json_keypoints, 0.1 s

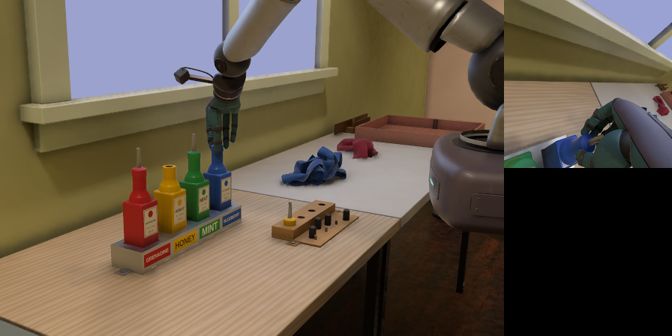R 620 -358 194, 1 -1 -100, 47 -88 1, 20, tips 14 29 124, 21 63 125, 4 65 125, -12 59 122, -28 60 109. Base. Camera 190 869 458, 26 -94 -24, -96 -27 1
{"arm": {"points": [618.4, -357.1, 314.3, 610.7, -340.5, 194.0, 629.5, -375.4, 194.5], "thumb": [14.4, 29.4, 123.9], "index": [20.6, 63.2, 125.0], "middle": [3.9, 64.8, 124.7], "ring": [-12.3, 58.7, 121.9], "little": [-28.0, 60.2, 109.3]}, "base": [0.0, 0.0, 0.000]}

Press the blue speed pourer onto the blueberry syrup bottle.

{"arm": {"points": [618.2, -357.7, 314.6, 609.8, -341.1, 194.6, 627.5, -374.1, 194.7], "thumb": [14.4, 27.9, 123.9], "index": [20.7, 63.7, 125.0], "middle": [3.9, 65.4, 124.7], "ring": [-12.3, 59.6, 121.9], "little": [-27.9, 61.2, 109.3]}, "base": [0.2, 0.0, 0.000]}
